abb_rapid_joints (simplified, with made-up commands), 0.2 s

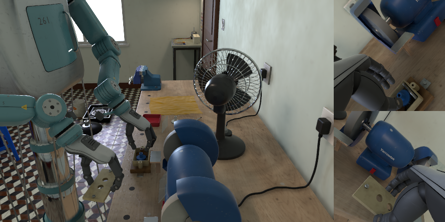R joints 3 55 -44 112 6 -52 64, 355 -297 136, 0 0 -100, 100 -5 0, 49, tips 15 13 124, 21 77 125, 4 78 126. L joints 32 5 -83 75 -5 -70 85, 378 -29 81, 0 0 -100, -100 0 0, 30, tips 15 -24 125, 21 -70 125, 4 -69 125. Torso joints 596. Base. Camera 616 -815 577, -16 90 -41, 99 17 -2
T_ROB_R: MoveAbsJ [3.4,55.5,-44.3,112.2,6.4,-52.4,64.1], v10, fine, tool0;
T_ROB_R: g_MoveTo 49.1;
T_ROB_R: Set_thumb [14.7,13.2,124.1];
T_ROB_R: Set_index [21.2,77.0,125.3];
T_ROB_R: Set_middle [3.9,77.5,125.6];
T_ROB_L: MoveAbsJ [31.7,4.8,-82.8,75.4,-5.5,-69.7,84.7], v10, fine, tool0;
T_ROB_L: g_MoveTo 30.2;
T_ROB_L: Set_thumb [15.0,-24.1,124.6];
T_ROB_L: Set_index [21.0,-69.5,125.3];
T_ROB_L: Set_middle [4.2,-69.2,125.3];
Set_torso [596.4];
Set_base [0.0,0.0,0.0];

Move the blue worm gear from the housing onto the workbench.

T_ROB_R: g_MoveTo 34.5;
T_ROB_R: Set_thumb [15.4,31.4,121.3];
T_ROB_R: Set_index [20.4,64.6,123.4];
T_ROB_R: Set_middle [4.1,70.3,124.2];
T_ROB_L: MoveAbsJ [31.0,4.2,-83.1,72.8,-6.5,-67.7,85.4], v80, fine, tool0;
T_ROB_L: g_MoveTo 15.6;
T_ROB_L: Set_thumb [16.0,-39.1,120.6];
T_ROB_L: Set_index [21.1,-60.5,123.4];
T_ROB_L: Set_middle [4.2,-64.2,123.3];
Set_base [0.0,0.1,0.0];
